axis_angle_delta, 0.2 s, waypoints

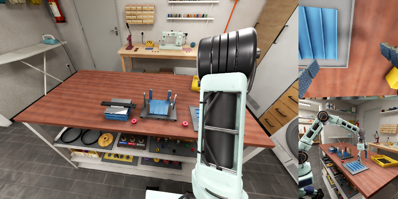R 561 -187 57, 8 -18 -98, 95 31 2, 138. Base. Head 6 40. Camera 5 144 520, 76 8 -64, 11 -99 0

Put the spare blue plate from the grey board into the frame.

position: -5.0 1.2 -0.2; rotation: 0.48 0.17 -0.86 12.5
base: 0.0 0.0 0.0
head: -0.1 0.0
